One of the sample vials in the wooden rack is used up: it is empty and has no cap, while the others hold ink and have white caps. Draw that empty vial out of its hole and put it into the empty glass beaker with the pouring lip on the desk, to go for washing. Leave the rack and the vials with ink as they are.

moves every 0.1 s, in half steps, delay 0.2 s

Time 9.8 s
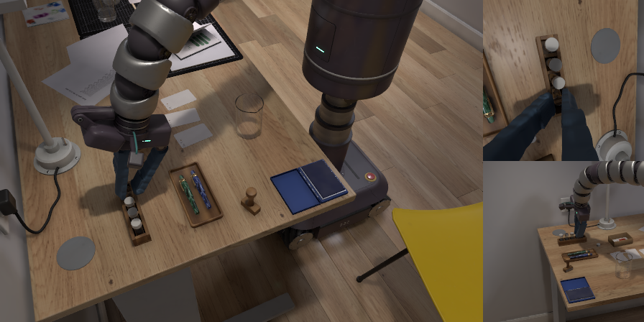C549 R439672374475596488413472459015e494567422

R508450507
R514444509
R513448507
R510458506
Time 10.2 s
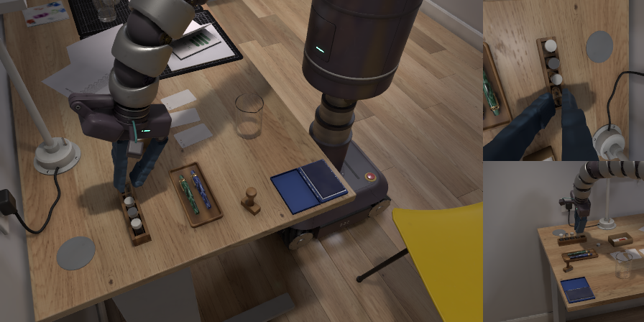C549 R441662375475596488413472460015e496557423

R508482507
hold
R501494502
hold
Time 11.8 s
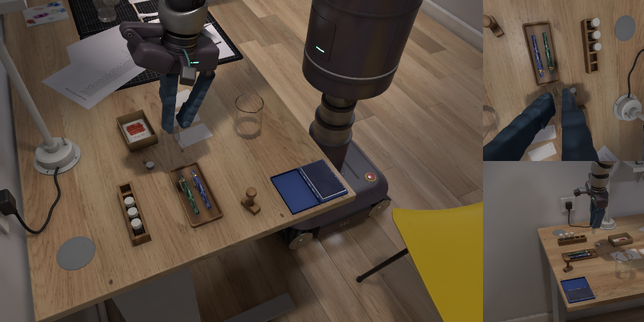C549 R469645402483598491411481458015e512522438

R580496578508500489500
R576498574506500490500
R573502573505502488500
R568504566506502490500
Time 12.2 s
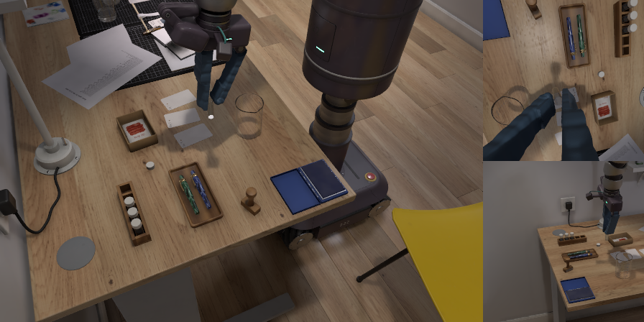C549 R485644418489599494410488458015e519515446

R557504554504500491500
R539504536
R523502524
R511498512503500496500
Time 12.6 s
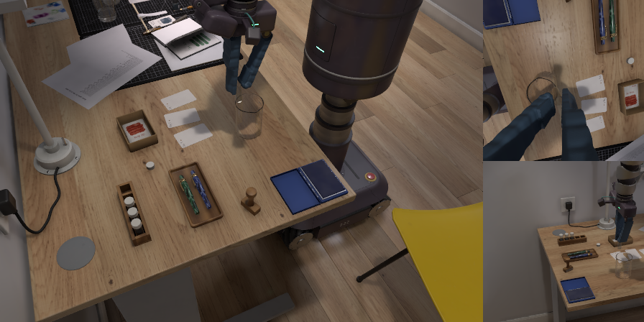C549 R499645431495600497409494458015e522513452

hold
hold
hold
R509512504
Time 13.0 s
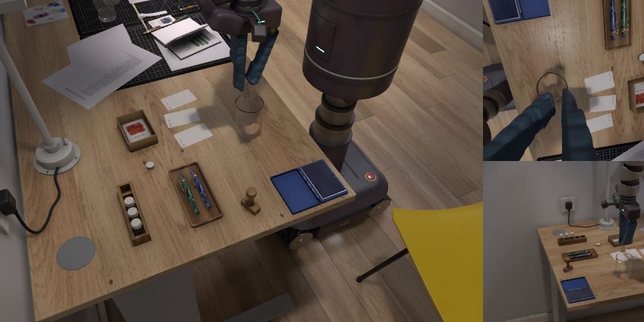C549 R501645433497600498409496458015e522513452

R516530505
R518546504
R512554501
R505550502
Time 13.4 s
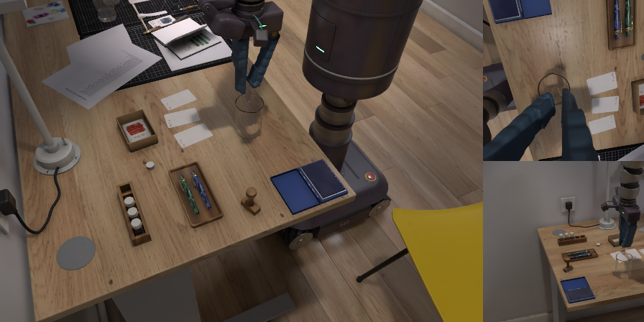C549 R503650433497600498409496458015e521517450

R502538504
R501522502
R501514502
hold
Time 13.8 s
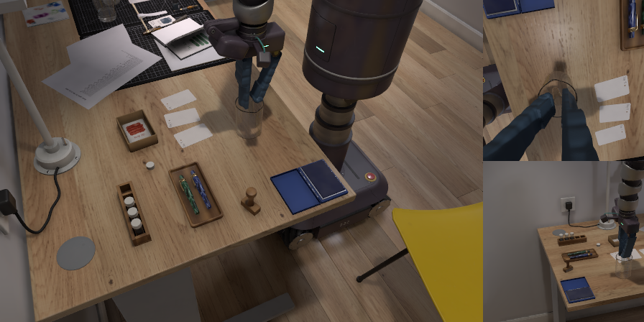C549 R504661433497600498409496458015e518525446

hold
hold
R501498502500500500510
R501498502500500500503
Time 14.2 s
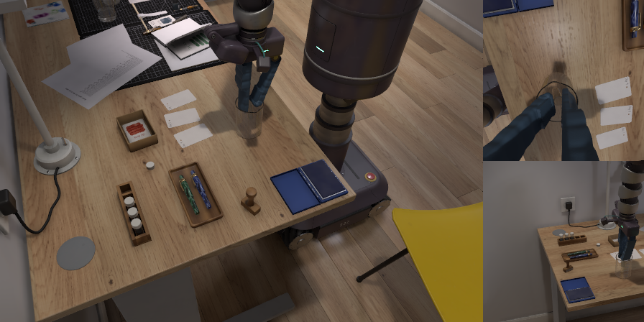C549 R504662433496600498409496458015e518526446

R503492501
R504480503
R504468503
R502458504
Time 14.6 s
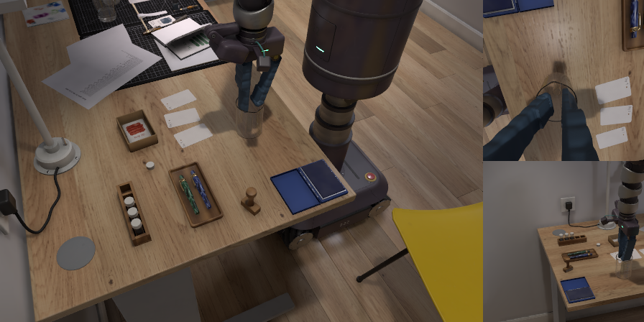C549 R504661433496600498409496458018e519525446

R501458502
R501468502
R501482502
hold
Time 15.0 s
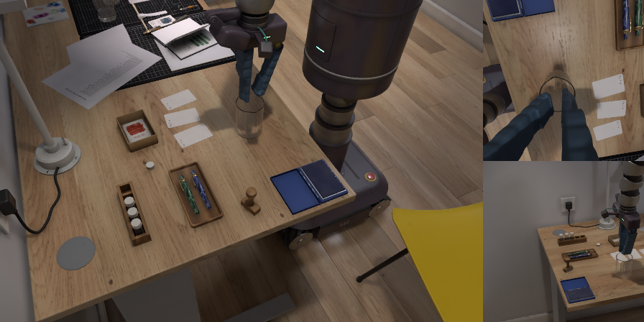C549 R504653433496600498409496458018e522518449

hold
hold
hold
R504484503500500500540
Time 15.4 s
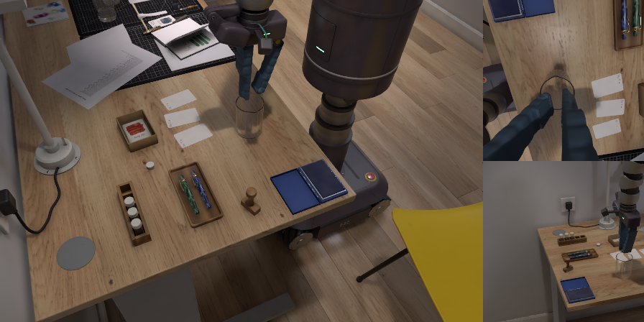C549 R504652433497600498409496458018e522518450

R504470503500500500540
R502446504500500500540e513462520
R501430502500500500540e518448531
R498428501500500500540e519450528
